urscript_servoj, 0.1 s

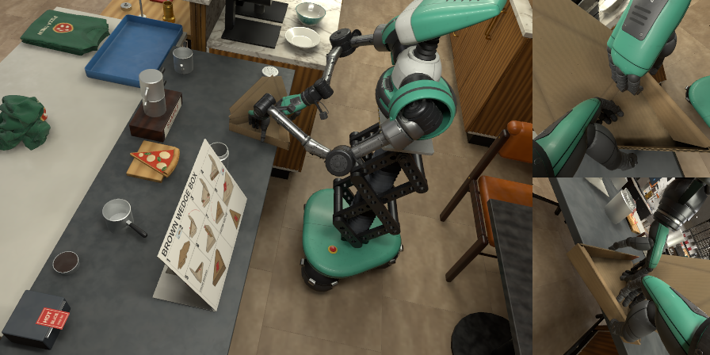R joints 56 35 -82 118 14 -84 54, 428 -40 911, 17 -27 -95, 92 39 5, 32, tips 15 23 124, 22 70 126, 4 69 126, -12 70 122, -27 73 109. L joints 43 12 -34 78 52 -87 -46, 512 44 904, -3 15 -99, -20 97 16, 70, tips 15 -4 124, 22 -90 125, 3 -89 125, -12 -90 122, -28 -92 108. Torso joints 329. Base. Camera 482 1262 2096, -1 -64 -77, -99 -11 10
servoj([0.9722, 0.6024, -1.4354, 2.0670, 0.2469, -1.4660, 0.9408]) # right
rq_move(170) # right
set_thumb([0.015, 0.023, 0.124]) # right
set_index([0.022, 0.070, 0.126]) # right
set_middle([0.004, 0.069, 0.126]) # right
set_ring([-0.012, 0.070, 0.122]) # right
set_little([-0.027, 0.073, 0.109]) # right
servoj([0.7469, 0.2180, -0.5903, 1.3571, 0.8992, -1.5126, -0.8006]) # left
rq_move(68) # left
set_thumb([0.015, -0.004, 0.124]) # left
set_index([0.022, -0.090, 0.125]) # left
set_middle([0.003, -0.089, 0.125]) # left
set_ring([-0.012, -0.090, 0.122]) # left
set_little([-0.028, -0.092, 0.108]) # left
set_torso([0.329])
set_base([0.000, 0.000, 0.0000])

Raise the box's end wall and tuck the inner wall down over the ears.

servoj([0.9143, 0.6410, -1.3885, 2.0751, 0.2365, -1.3771, 1.0417]) # right
rq_move(175) # right
set_index([0.023, 0.067, 0.125]) # right
set_middle([0.004, 0.070, 0.126]) # right
servoj([0.7525, 0.2133, -0.6150, 1.3213, 0.8733, -1.5168, -0.8043]) # left
rq_move(70) # left
set_thumb([0.015, -0.003, 0.125]) # left
set_index([0.022, -0.078, 0.126]) # left
set_middle([0.004, -0.100, 0.126]) # left
set_base([0.000, 0.000, 0.0003])
